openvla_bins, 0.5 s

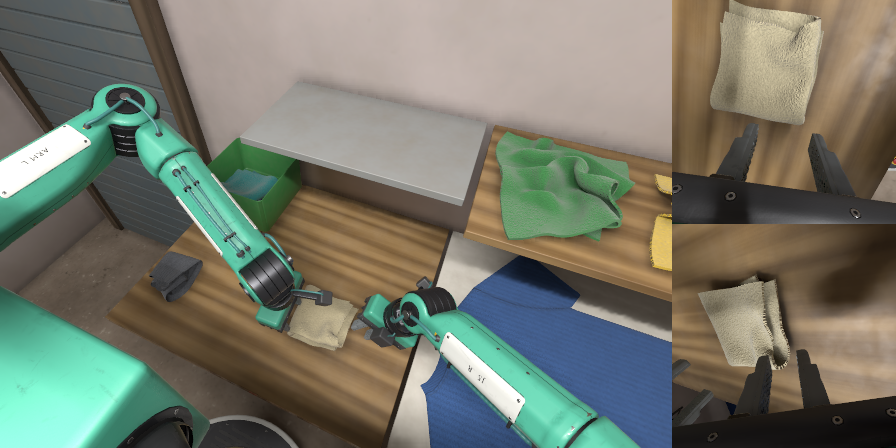R 58 225 765, -46 39 80, 77 62 14, 25. L -98 192 773, 8 51 86, -36 82 -45, 50. Base. Camera 808, -1 -66 -75

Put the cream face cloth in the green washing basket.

128 128 128 128 128 128 58 156 160 135 132 129 126 116 128 128 128
